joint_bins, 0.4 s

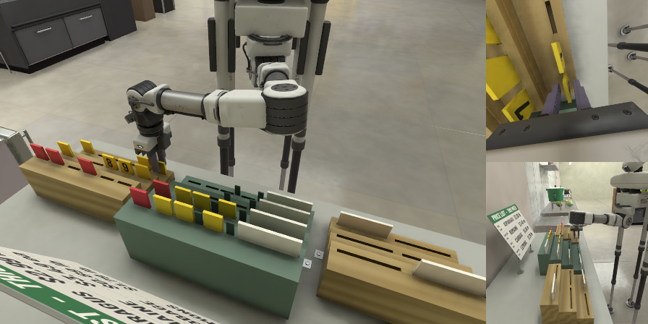R joints -9 100 93 127 84 81 -8, 470 -313 67, 1 -1 -100, -95 31 -1, 25. Torso joints 648. Base. Camera 1110 -39 623, -77 -3 -64, -5 100 1

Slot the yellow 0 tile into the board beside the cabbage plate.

128 128 128 128 128 128 128 0 128 128 128 128
